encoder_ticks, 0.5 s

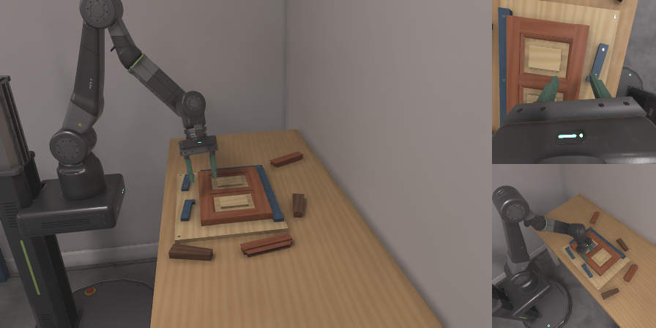R joints 5 29 108 -32 40 97, 469 -168 105, 8 -35 -93, -98 -21 0, 62. Torso joints 469. Base. Camera 465 -1267 655, 11 90 -43, 99 -14 -3
2105,2377,3282,1687,2506,3149,62,469,0,0,2048

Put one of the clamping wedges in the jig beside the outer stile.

2301,2378,3251,1793,2394,2629,62,469,0,0,2048
